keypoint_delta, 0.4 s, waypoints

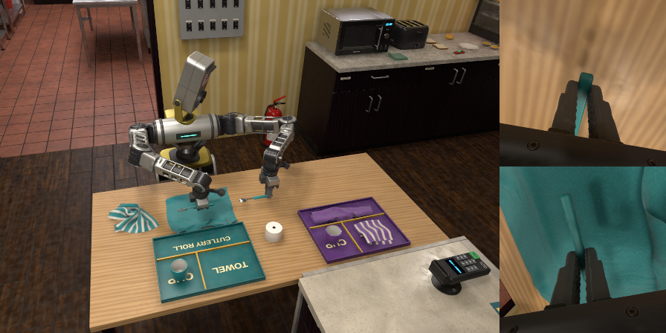R -170 1129 1264, -12 92 37, 27 39 -88, 8. L 130 1124 1352, 0 100 0, 30 0 -96, 13. Base. Camera 1178, 2 58 81, 100 -4 0

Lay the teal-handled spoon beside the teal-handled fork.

R509515472498491513495491523 L493498499498500503501500495
